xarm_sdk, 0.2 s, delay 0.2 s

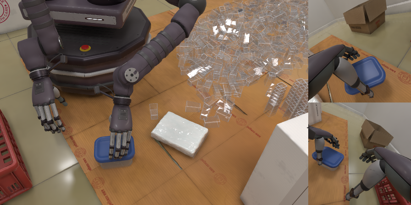R 558 94 198, 1 25 -97, 94 32 9, 114, tips 15 -24 137, 21 110 140, 4 110 141, -13 110 136, -28 111 118. L 580 273 112, 16 -22 -96, -94 -33 -8, 114, tips 15 24 137, 21 -109 140, 4 -109 140, -12 -110 136, -28 -111 118. Camera 1126 530 895, -70 -13 -70, -18 98 0
right.set_servo_cartesian([557.8, 93.8, 198.3, 174.8, -13.5, 110.1])
right.set_gripper_position(850)
right.move_thumb(15.2, -24.4, 137.1)
right.move_index(20.7, 109.5, 140.4)
right.move_middle(3.5, 109.6, 140.6)
right.move_ring(-13.0, 110.3, 135.8)
right.move_little(-28.3, 111.4, 118.0)
left.set_servo_cartesian([580.0, 272.8, 112.3, -175.2, -15.1, -72.1])
left.set_gripper_position(850)
left.move_thumb(15.2, 24.3, 137.3)
left.move_index(21.1, -109.0, 140.5)
left.move_middle(4.1, -109.4, 140.2)
left.move_ring(-12.3, -109.8, 136.0)
left.move_little(-28.2, -110.7, 118.4)

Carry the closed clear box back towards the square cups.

right.set_servo_cartesian([557.8, 93.9, 198.2, 174.8, -13.5, 110.1])
right.move_thumb(15.7, -24.4, 137.8)
right.move_index(20.7, 109.4, 140.4)
right.move_middle(3.5, 109.2, 140.5)
right.move_ring(-13.0, 110.5, 135.8)
right.move_little(-28.3, 111.5, 118.0)
left.set_servo_cartesian([585.2, 265.1, 81.7, -175.1, -15.1, -72.1])
left.move_thumb(15.2, 24.6, 137.8)
left.move_middle(4.3, -109.5, 140.4)
left.move_ring(-12.2, -110.0, 136.0)
left.move_little(-28.2, -110.9, 118.3)
